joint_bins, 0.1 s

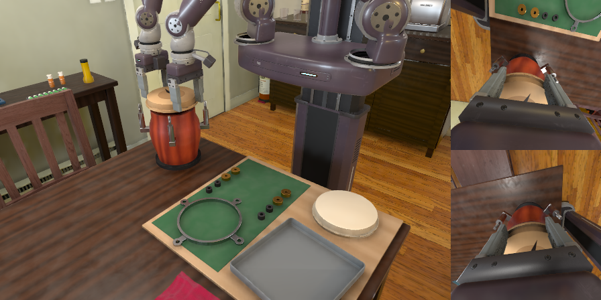R joints 36 16 37 106 -1 20 -127, 323 -384 233, 1 -2 -100, -100 -5 -1, 78. L joints -59 45 22 66 0 47 -29, 316 -229 229, -1 1 -100, 100 4 -1, 78. Torso joints 814. Base. Camera 883 486 597, -61 -61 -51, -69 72 -3

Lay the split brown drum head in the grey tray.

116 122 130 135 129 124 140 211 134 116 134 141 128 120 122 211 128 128 128 128
